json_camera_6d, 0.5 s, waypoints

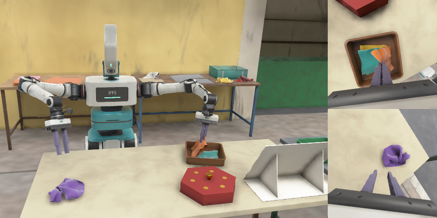R -511 217 1503, 19 98 -7, -48 3 -88, 39. L 227 187 1759, -14 94 30, -98 -17 7, 3. Base. Camera 1606, 4 -95 -30
{"right": {"position": [-0.511, 0.217, 1.503], "rotation": [0.857, -0.202, -0.474, -0.478, 0.032, -0.878], "gripper": 0.039}, "left": {"position": [0.227, 0.187, 1.759], "rotation": [-0.113, 0.290, -0.950, -0.984, -0.168, 0.065], "gripper": 0.003}, "base": [0.000, 0.000, 0.000]}

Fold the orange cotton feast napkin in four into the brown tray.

{"right": {"position": [-0.511, 0.217, 1.503], "rotation": [0.857, -0.202, -0.474, -0.478, 0.032, -0.878], "gripper": 0.039}, "left": {"position": [0.259, 0.208, 1.761], "rotation": [-0.115, 0.290, -0.950, -0.974, -0.221, 0.050], "gripper": 0.000}, "base": [0.000, 0.000, 0.000]}
